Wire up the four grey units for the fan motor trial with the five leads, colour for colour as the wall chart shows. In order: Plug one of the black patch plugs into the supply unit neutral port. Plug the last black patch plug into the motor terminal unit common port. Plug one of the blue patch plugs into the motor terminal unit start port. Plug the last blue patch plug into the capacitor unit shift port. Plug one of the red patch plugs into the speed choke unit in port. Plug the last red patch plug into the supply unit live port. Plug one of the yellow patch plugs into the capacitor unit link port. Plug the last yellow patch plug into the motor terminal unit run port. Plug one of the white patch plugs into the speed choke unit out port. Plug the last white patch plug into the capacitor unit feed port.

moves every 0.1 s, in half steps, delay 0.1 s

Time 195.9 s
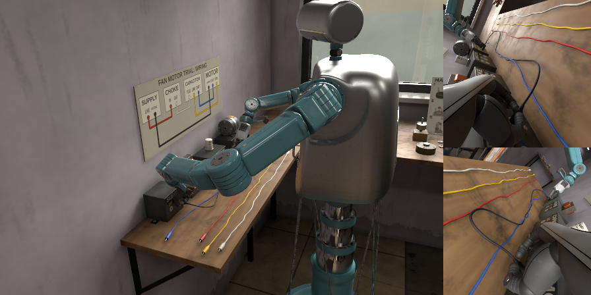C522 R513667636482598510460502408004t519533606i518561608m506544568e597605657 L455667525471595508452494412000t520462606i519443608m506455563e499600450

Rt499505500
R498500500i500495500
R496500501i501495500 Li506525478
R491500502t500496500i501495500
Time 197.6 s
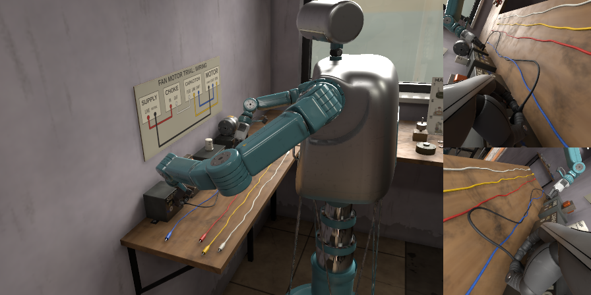C522 R512667636483598510460502408000t519537606i519554608m507543566e596605656 L455667525472595508452494412000t519463606i519443608m506455563e499600450

R498500502t500509495i502492494m500500501 L498500502t500494497i502508496
R500498500t499501499i500501498m500500502 L498498500t500501500i500499500
R502492498t499495502i499508500m500500506e503488507 L500490498t500501500
R505482497t499493502i498509500m500500506 L505480495t500502500i499498500
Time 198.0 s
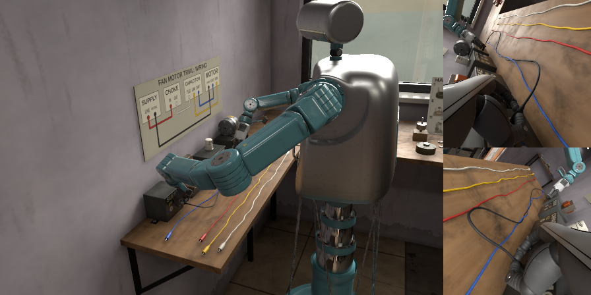C522 R512667636483598510460502408000t519537606i519555607m507543566e596605657 L455667525471595509453494412001t519464606i519442608m506455563e499600450

R511468496500504500500t499493502i498508501m500500506 L510468490500494500500t500502500i500498500
R519464498500510502500t499497499i499504500m500500505 L515464485500484500500t499504500i499496500m500501503
R521466498501520504500t500500499i500501500m500500502 L517466485502474500500m500502506
R521472498501528504500m500500502 L518472483502466502500m500502507
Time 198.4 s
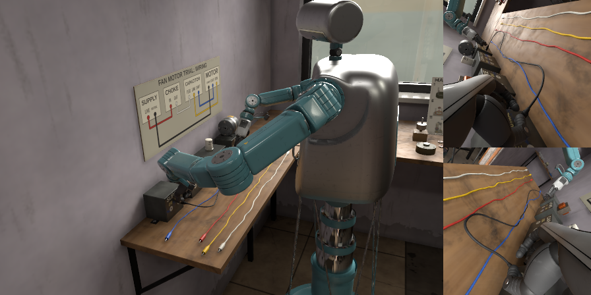C522 R514661636482598511455502411008t517530607i518563608m507543573e602601659 L457660523470595507460494409005t519467606i518439608m506455564e501595443

R521476498501534504500i500499500 L517476479502462502500m500501507
R524478501501534504500 L513478476502462500500t499501500m500500505
R525480507501534504500 L509482473502462500500m500500502
R524482513501534504500 L504486472502462500500m500500502
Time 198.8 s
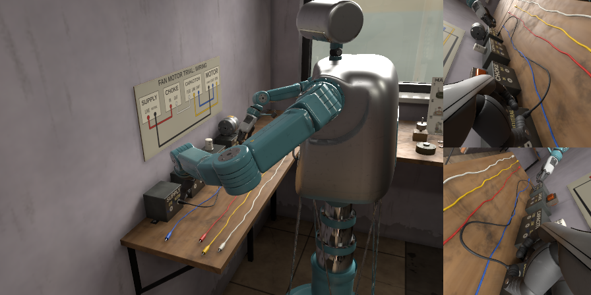C522 R519656636482597517435501424006t518531606i518563608m507543574e611597662 L460655518468595499485494401006t518468606i518437608m506457572e505591435

R521488517501534506500 L498490469500462500500
R520490520501534506500 L497492467500460502500
R520494524501534504500 L495494466502460502500m500499501
R517496526501534504500 L493496466502462502500
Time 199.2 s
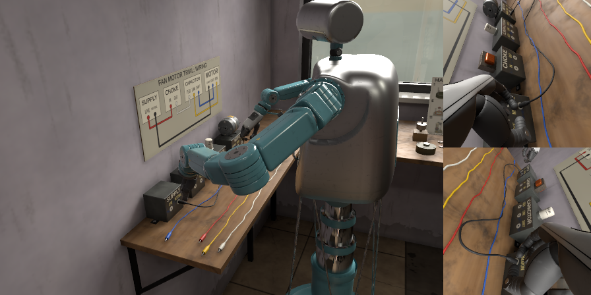C522 R524653640483596522419499442006t518531606i518563608m507543574e619593663 L460653511468594491513495401006t518469606i518437608m506457574e509588430

R515498528503534507500 L488498467502462500500
R515500528503536505500 L488500467502462500500
R515502528501536504500 L488500467500460502500
R512502529501534506500 L488504467500460502500
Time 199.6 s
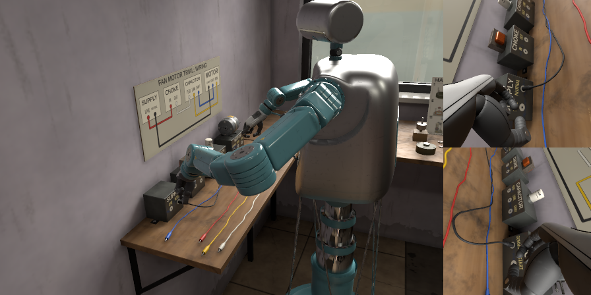C522 R527653645485595527408497461006t518531607i518563608m507543574e623592662 L458653505471594485537496407007t518469606i518437608m506456574e511587428

R511506529501534506500 L488506469502462502500
R511512527501534504500 L486508471502462502500
R509516524503534505500 L486514471500462502500
R507520524503534505500 L485518472500462500500
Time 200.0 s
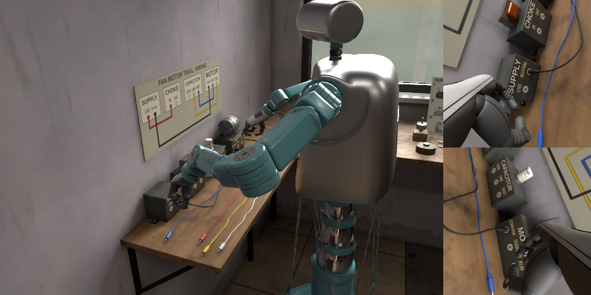C522 R530655652490594531401493488006t518531607i518563608m507543574e626594661 L455654497475594476564497423007t518469606i518437608m506456574e512589427

R504524521501536506500 L486522477502462500500e494512509
R504526519501536506500 L486524479502460502500
R503528517503534505500 L486526481500460502500
R501528515503532505500 L487528485500462502500
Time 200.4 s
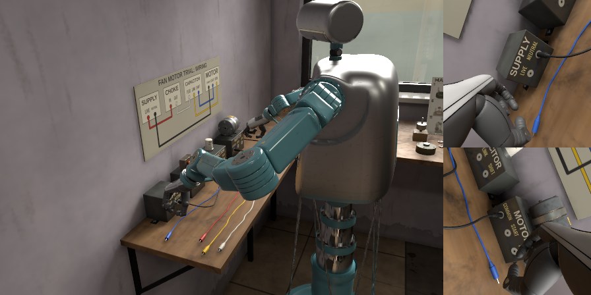C522 R531659657494594535402489513006t518531607i518563608m507543574e625601659 L452659492482594471583498444007t518469606i518437608m506456574e511592429

R500528512501530504500e484532487 L486530487500466502500
R500528512502524502500 L488530489502472502500
R500526510502514502500 L491528492500482502500
R501522506502506500500 L493524494500490500500
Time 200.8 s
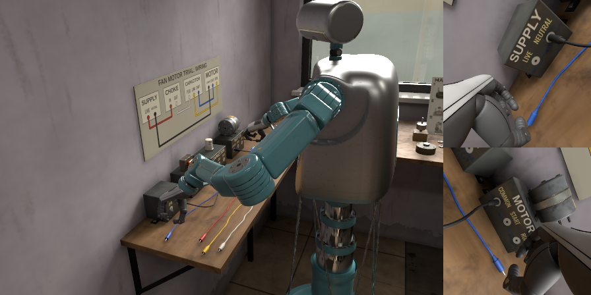C522 R531665659499593536406486532006t518531607i518563608m507543574e623607656 L450665489488594468594500465007t518469606i518437608m506456574e510598433

R499514504 L497514495
R500506500 L498506498500500500500
hold
hold
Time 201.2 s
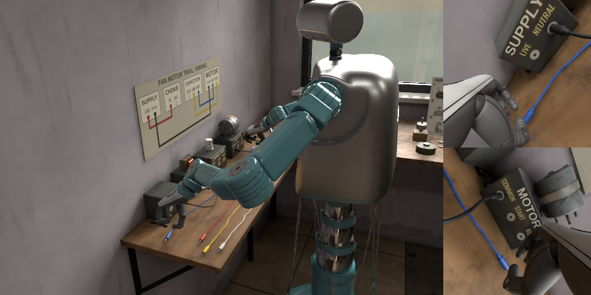C522 R531668660499593537407486533006t518531607i518563608m507543574e622608656 L449668488489594468594500467007t518469606i518437608m506456574e510599434

hold
R498504500 L498504502500498500500
R494508499 L496508501500496500500
R490518498500498502500 L494516501500492500500
R488526498 L494524501500488500500
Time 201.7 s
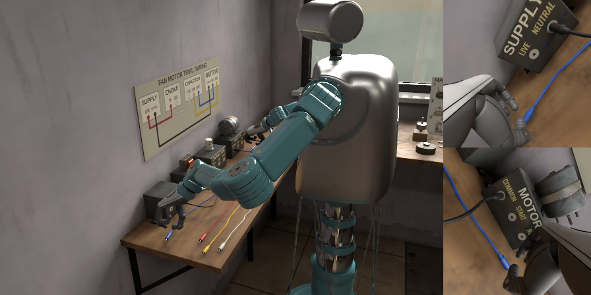C522 R530669660499593537407486533006t518531607i518563608m507543574e622609655 L448669489490594467595500469007t518469606i518437608m506456574e509600435

R493530496500498500500 L496528501500490500500
R496526499 L496526499500494502500
R500518498 L498520500
R500512500 L500514500
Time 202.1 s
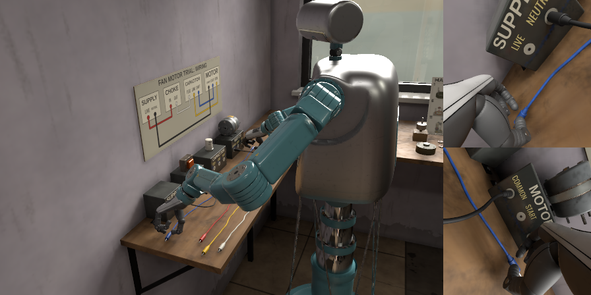C522 R529675659498593537406486532006t518531607i518563608m507543574e621612653 L448674489491594467597500475007t518469606i518437608m506456574e509604438

R500508500 L500508500
hold
hold
hold
Rt500502501i500497500 Lt500498500i500503500
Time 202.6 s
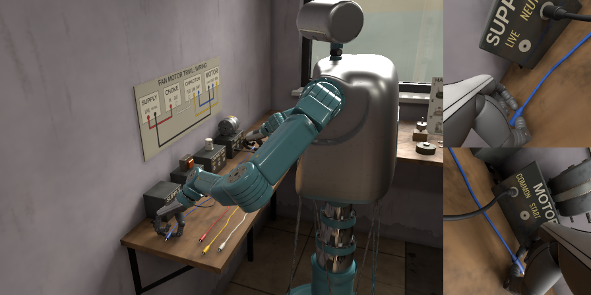C522 R529675659498593537406486532006t517532606i518563608m507543574e621613653 L447675489491594467597500475007t518469606i518437608m506456574e509604438

Rt501504501i501495500 Lt500495500i501505500
Ri501495500 Li501505500
Rt501503500i501495500 Li501505500
Ri500499500 Lt500503500i500501500
Rt501501498i501496497m500501499 Lt501498498i501504498m500500499
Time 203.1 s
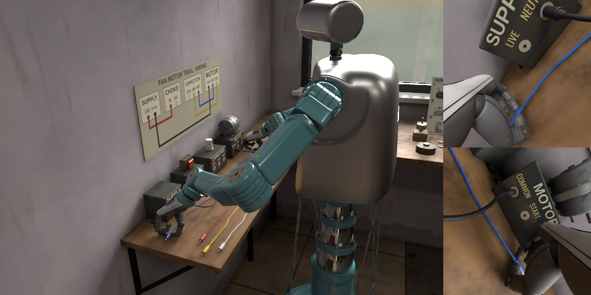C522 R529675659498593537406486532001t517535606i519558608m507543575e621613653 L447675489491594467597500475001t518465607i519442608m506456574e509604438

Rt501506496i501492495m500500497 Lt501493495i501508495m500500497
Rt502510494i502488493 Lt501488493i502511493
R500500500i502489494m500500497 L502500500t501491495i502509495m500500497
R502494498500498500500t502512495i503488494m500500497 L505490505t500494497i501507497m500500497
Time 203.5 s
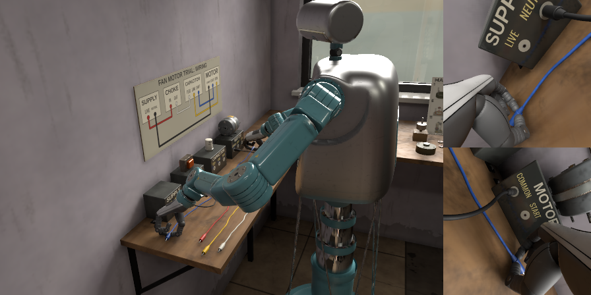C522 R529676659498593537406486532001t517535605i518557607m507543572e620613653 L448676489491594467597500475001t518465605i519443607m507456572e509604438

R503486496498496500500t502512494m500500497 L510476512500504498500t500495498i500505498m500500497
R505480497498490498500t501508496i499492496m500500497 L518454522502516498500i500505498m500500497
R503478496497482493500t501504498i493497498m500500497 L529434530502526498500m500500497
R503476496498474491500t502504498m500500497 L539422541502532498500m500500497
